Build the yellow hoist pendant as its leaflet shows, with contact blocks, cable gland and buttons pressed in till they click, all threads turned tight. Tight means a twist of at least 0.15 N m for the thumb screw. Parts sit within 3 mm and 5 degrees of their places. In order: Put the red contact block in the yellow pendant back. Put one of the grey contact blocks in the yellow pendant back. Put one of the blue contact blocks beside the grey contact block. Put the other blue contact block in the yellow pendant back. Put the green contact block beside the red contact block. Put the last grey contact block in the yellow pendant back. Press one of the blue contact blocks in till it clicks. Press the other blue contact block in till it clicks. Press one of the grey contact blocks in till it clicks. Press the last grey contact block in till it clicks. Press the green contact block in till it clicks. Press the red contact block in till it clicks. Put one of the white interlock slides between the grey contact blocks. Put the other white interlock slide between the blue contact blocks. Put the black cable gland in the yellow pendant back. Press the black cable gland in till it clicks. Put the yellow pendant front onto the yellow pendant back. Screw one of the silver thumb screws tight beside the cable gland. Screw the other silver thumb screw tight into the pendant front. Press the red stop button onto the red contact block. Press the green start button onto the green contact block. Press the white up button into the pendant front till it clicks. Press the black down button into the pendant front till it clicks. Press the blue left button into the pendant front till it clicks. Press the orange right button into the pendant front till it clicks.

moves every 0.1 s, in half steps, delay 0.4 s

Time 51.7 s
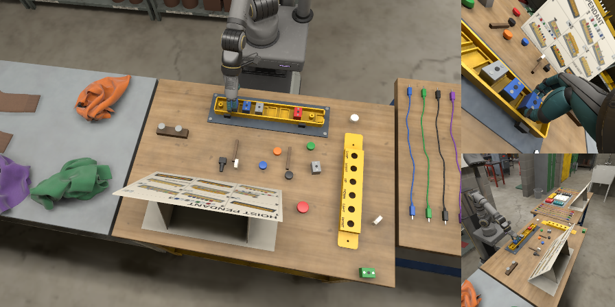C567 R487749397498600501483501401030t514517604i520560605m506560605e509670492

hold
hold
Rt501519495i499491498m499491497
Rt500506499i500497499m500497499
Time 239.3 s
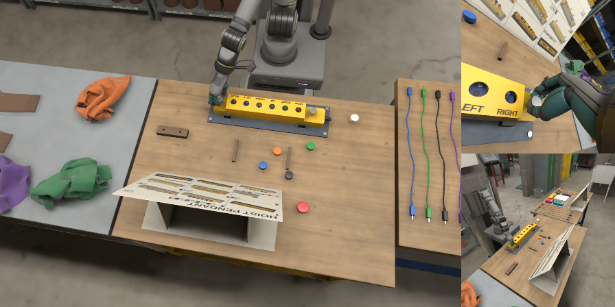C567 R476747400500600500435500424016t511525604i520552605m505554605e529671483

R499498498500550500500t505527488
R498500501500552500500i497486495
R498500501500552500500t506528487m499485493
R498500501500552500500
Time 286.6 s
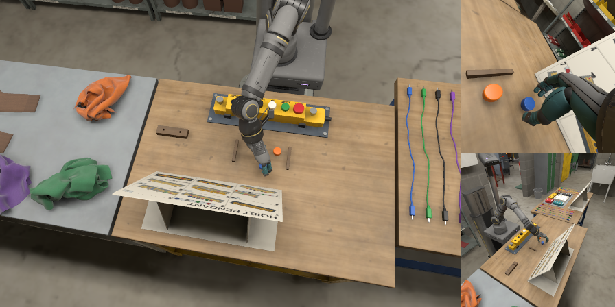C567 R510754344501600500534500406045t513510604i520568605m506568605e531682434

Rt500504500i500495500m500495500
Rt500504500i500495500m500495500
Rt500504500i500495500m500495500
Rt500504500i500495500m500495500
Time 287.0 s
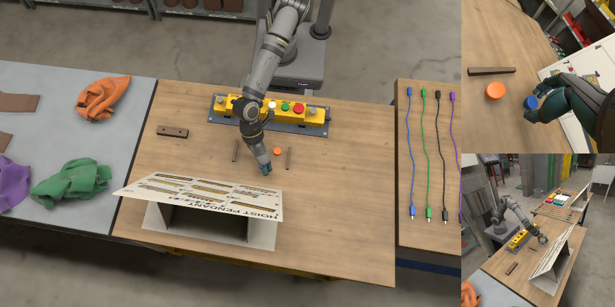C567 R510757344500600500534500406035t513516604i520563605m506563605e531682433

Rt500504500i500495500m500495500
Rt500501500i500499500m500499500
Rt500510497i499496498m499496498
Rt501519494i499492497m499493496
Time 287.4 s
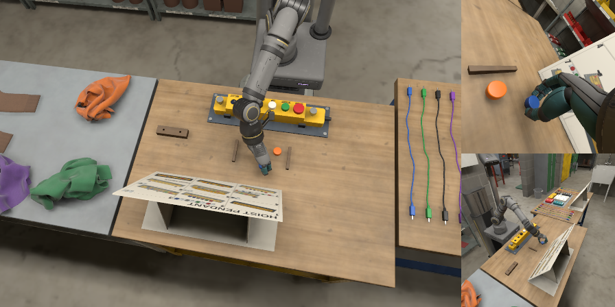C567 R510757344500600500534500406024t513520605i520557605m506556605e531682433

Rt502525491i498489496m499489495
hold
Ri498488496m500488495
hold
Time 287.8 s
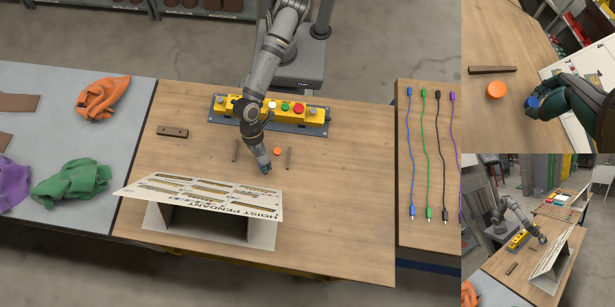C567 R510757344500600500534500406020t513521604i520554605m505554605e531682433

hold
R499466503
R498428507
R493390523
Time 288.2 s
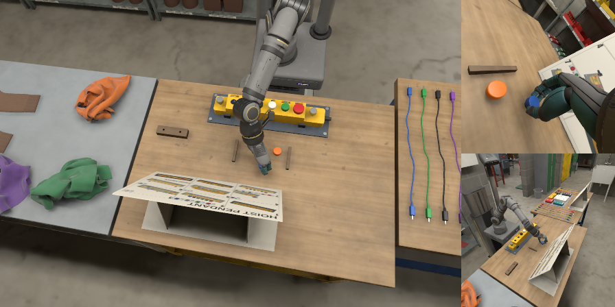C567 R510757344500600500534500406018t513523604i520554605m505554605e531682433

R486374547
R479384581502500499500
R470408611
R465442634
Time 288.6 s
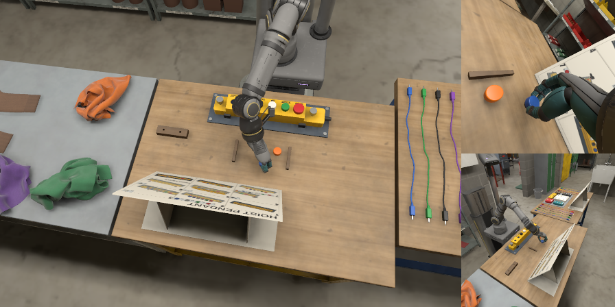C567 R510751345500600500534500406018t513523604i520554605m506554605e531681435

R462472648
R459494653504500499500
R461508653
R467528634e472508622
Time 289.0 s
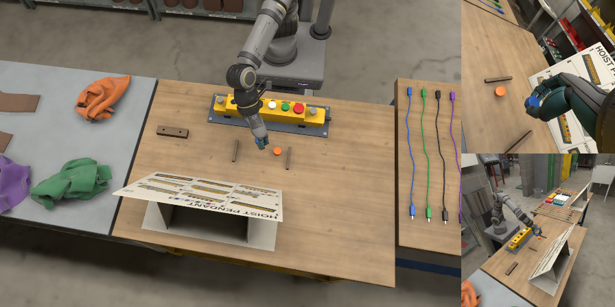C567 R507732358500600500534500406018t513523604i520554605m506554605e530674448

R474546610
R483556569
R491554535
R497536510
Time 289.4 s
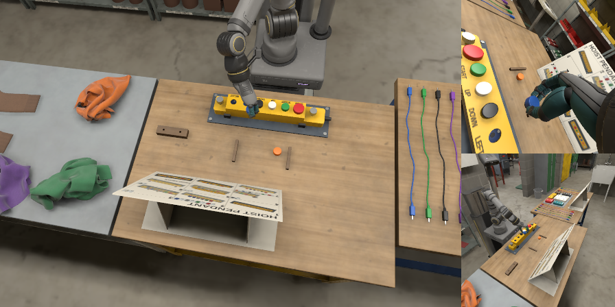C567 R500731384500600500534500406018t513523604i520554605m506554605e525670472

hold
R500506500502500499500
hold
hold
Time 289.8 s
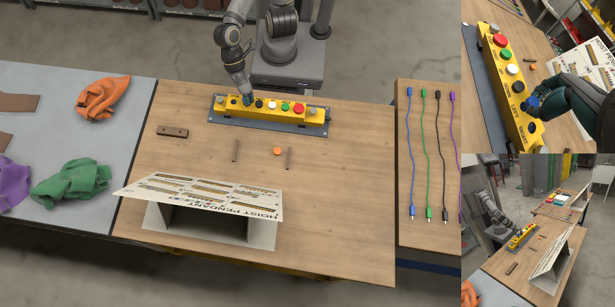C567 R498739396500600501534501406018t513523604i520554605m506554605e522672485

R499500498
hold
hold
hold
hold
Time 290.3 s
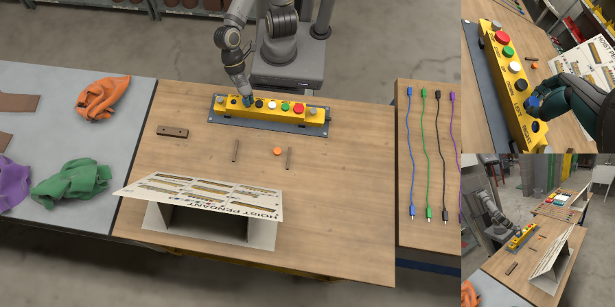C567 R498741396501600502534502406018t513523604i520554605m506554605e522671484

R499502498499500503500
R499504498497500503500
R499506498497500503500
R499508498
R499512498
R500514500
R500512500
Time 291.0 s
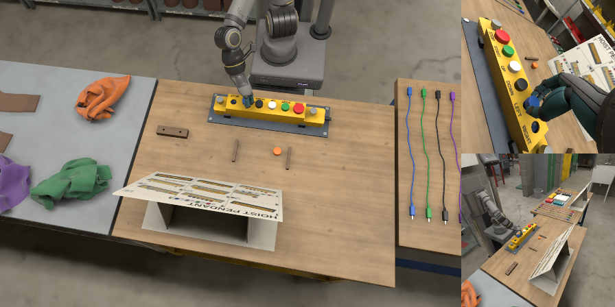C567 R498741396499600501534501406018t513523604i520554605m506554605e522671484

hold
hold
hold
R499506498
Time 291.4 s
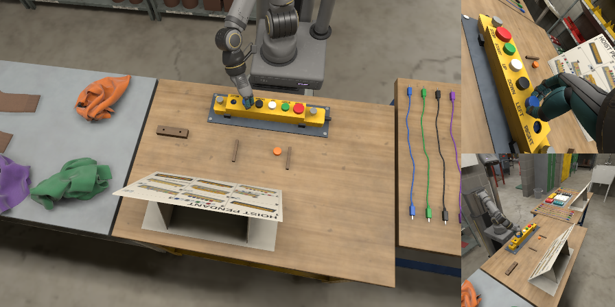C567 R498743396499600500534501406018t513523604i520554605m506554605e522671484

R497512499
R497516499
hold
R499506498
R499498498
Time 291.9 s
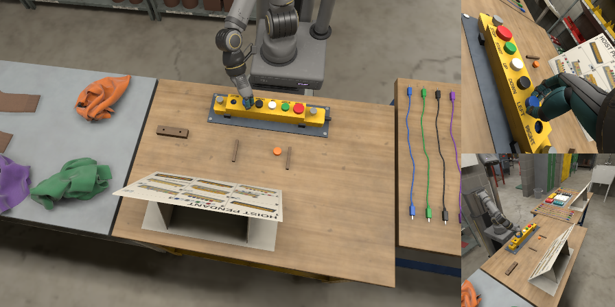C567 R498744396499600500534501406018t513523604i520554605m506554605e522671484

hold
hold
hold
Rt502518495i498492498m499491497
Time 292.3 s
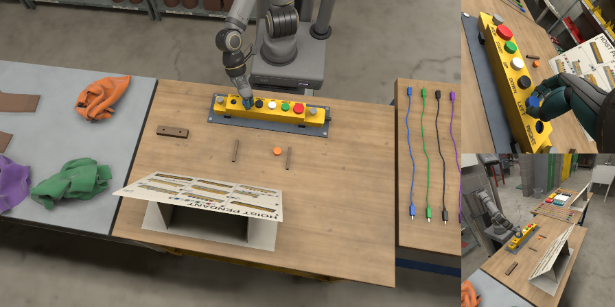C567 R498744396499600500534500406018t513523604i520553605m506554605e522671483

Rt501506499i499497499m500497499
Rt500499500i500501500m500501500
R497500499t500499500i500501500m500502500
Rt500499500i500502500m500502500
Rt500498500i500502500m500503500
Rt500495500i500506500m500506500
Rt500489500i500512500m500511500
Rt500491500m500510500
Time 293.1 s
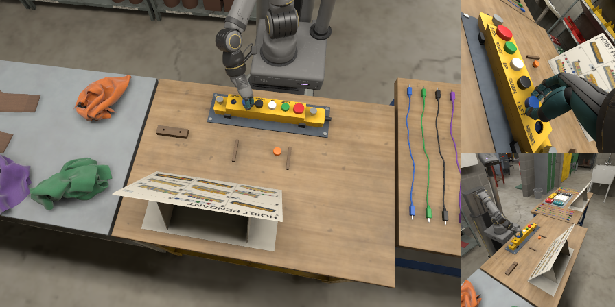C567 R498744396499600500534501406023t513520604i520556605m506556605e522671484

Rt500494500
hold
hold
R501496497
R504472492
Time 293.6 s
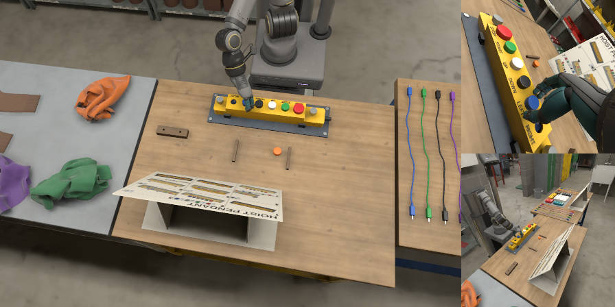C567 R497744396499600500534501406041t513512605i520566605m506565605e522671484

R511448482
R532440445
R557450407
R576472377
R584490368499500498500
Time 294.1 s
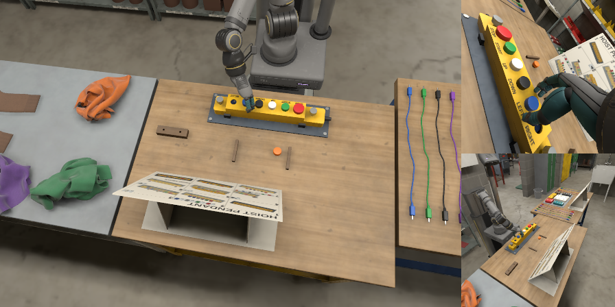C567 R498743395499600501534501406045t513510604i520568605m506568605e522671484

R586514367
R581538373
R566572395
R548594423497500499500
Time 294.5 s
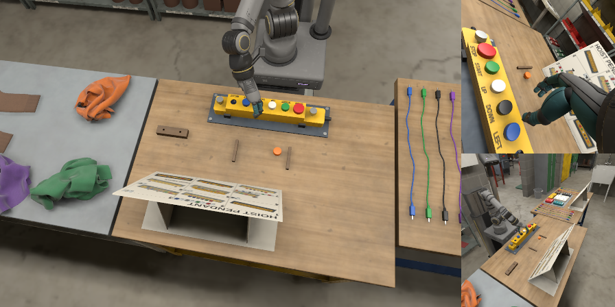C567 R505734383499600501534501406045t513510604i520568605m506568605e524670476

R525596456
R510580480
R500550494
hold
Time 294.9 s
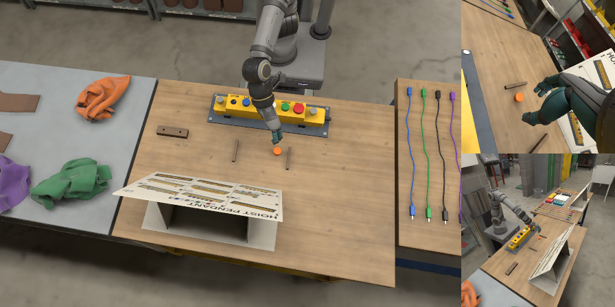C567 R519739362499600501534502406045t513510604i520568605m506568605e530672457

R498508501
hold
hold
hold
